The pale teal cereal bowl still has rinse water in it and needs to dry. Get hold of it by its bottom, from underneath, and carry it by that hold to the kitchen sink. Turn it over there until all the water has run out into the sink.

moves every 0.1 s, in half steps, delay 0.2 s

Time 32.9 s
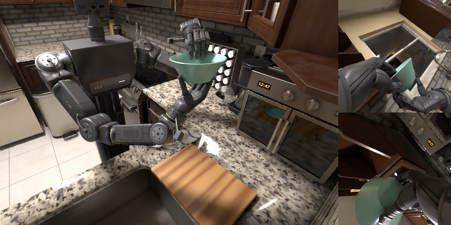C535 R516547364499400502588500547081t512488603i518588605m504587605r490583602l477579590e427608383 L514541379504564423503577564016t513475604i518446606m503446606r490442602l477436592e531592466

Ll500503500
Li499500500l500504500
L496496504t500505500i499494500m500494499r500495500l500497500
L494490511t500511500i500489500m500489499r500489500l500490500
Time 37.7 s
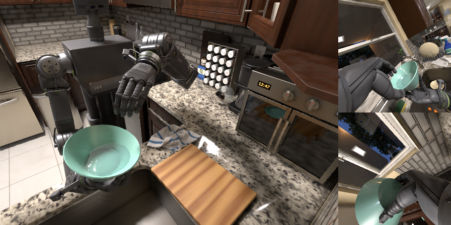C535 R464577313521402495588521457081t512488602i517588605m504587606r490583602l477579590e393632387 L472557335471584454506549587046t513490604i518431605m503431605r490431602l477429592e512575431

L482542485
L480546480499498501500t500499500i500501500m500501500r500501500
L482542482496498501500t500494500i500505500m500505500r500505500l500504500
L483538483
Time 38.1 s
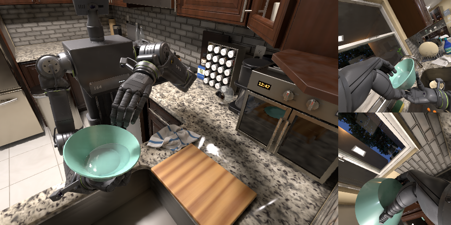C535 R464577313521402495588521457081t512488602i517588605m504587606r490583602l477579590e393632387 L470563332470583454505550587046t513490604i518431605m503431605r490431602l477429592e511578430

L487532487i500505500m500505500r500505500l500504500
L491522492t500496500i500505500m500505500r500505500l500504500
Rt500523505 L496512496499500501500t500499500i500501500m500501500l500505500
L497504500t501489498i500506499m500503499
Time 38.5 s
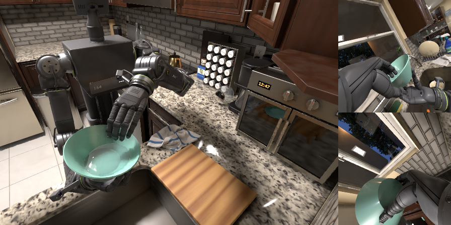C535 R464577313521402495588521457081t512488602i517588605m504587606r490583602l477579590e393632387 L467569329470583452504551586035t513484604i518437605m503437605r490436602l477434592e508583429

Lt500499500i500502500m500502500l500501500
L499498504t500493498i500505499m500503499r500503500l500503500
Lt501485496i500509498m500506499r500506500l500506500
Lt499498501i500504500m500504500l500504500
